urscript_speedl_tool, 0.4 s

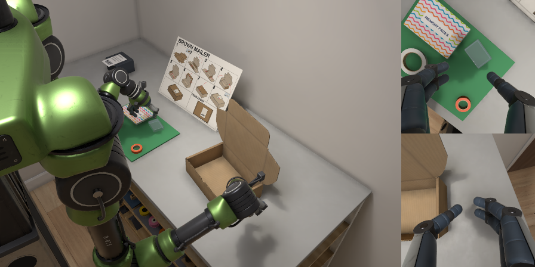R 177 882 637, 49 82 30, 52 0 -86, 19, tips 0 -19 145, 12 18 146, -12 18 147. L -236 925 1121, 4 95 30, 97 3 -24, 65, tips 0 42 146, 12 -41 147, -12 -41 147. Base. Camera 1839, 0 68 73, 100 0 0

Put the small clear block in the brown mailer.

speedl(in_tool([0.000, 0.000, 0.000, 0.00, 0.00, 0.00]), a=5) # right
rq_move(216) # right
set_thumb([0.000, 0.000, 0.000]) # right
set_index([0.000, 0.000, 0.000]) # right
set_middle([0.000, 0.000, 0.000]) # right
speedl(in_tool([0.031, 0.036, 0.059, 0.19, -0.18, -0.83]), a=5) # left
rq_move(123) # left
set_thumb([0.000, 0.000, 0.000]) # left
set_index([0.000, 0.000, 0.000]) # left
set_middle([0.000, 0.000, 0.000]) # left
set_base([0.000, 0.000, 0.000])
